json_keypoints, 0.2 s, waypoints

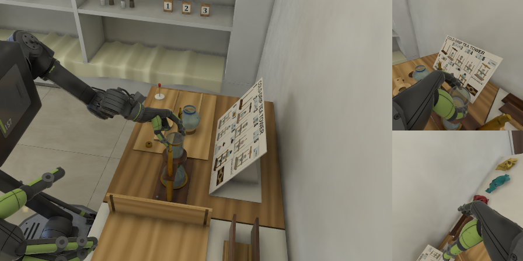R 443 -417 1306, 70 65 -29, 57 -75 -33, 96, tips 15 -12 123, 21 106 124, 4 106 125, -13 107 122, -28 104 102. L 554 46 1010, 57 -42 -71, -59 -81 1, 52, tips 15 -14 124, 24 -80 125, 7 -81 125, -10 -43 56, -22 -42 51. Base. Camera 607 -656 1699, 2 73 -68, 100 4 7
{"right": {"points": [358.5, -495.2, 1340.3, 409.6, -373.0, 1325.2, 475.5, -460.4, 1286.7], "thumb": [14.9, -12.0, 123.1], "index": [21.1, 105.7, 124.2], "middle": [3.9, 106.3, 125.3], "ring": [-12.5, 106.7, 121.6], "little": [-28.2, 104.4, 102.2]}, "left": {"points": [485.8, 95.9, 1094.9, 533.0, 16.9, 1009.9, 575.0, 75.1, 1009.5], "thumb": [14.8, -13.6, 124.4], "index": [23.7, -79.8, 125.5], "middle": [6.5, -80.8, 125.2], "ring": [-10.2, -42.7, 55.9], "little": [-22.1, -42.3, 50.9]}, "base": [0.0, 0.0, 0.000]}

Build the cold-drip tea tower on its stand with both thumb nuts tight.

{"right": {"points": [358.2, -495.1, 1340.4, 409.3, -373.0, 1325.3, 475.2, -460.4, 1286.9], "index": [21.1, 105.6, 124.2], "ring": [-12.6, 106.7, 121.6]}, "left": {"points": [486.1, 95.7, 1090.9, 537.6, 22.6, 1005.8, 571.1, 69.1, 1005.5], "thumb": [16.0, -31.6, 121.6], "index": [22.8, -70.8, 124.5], "middle": [6.5, -71.6, 123.3], "ring": [-10.6, -42.1, 55.8], "little": [-21.7, -42.3, 50.7]}, "base": [0.0, 0.3, 0.000]}
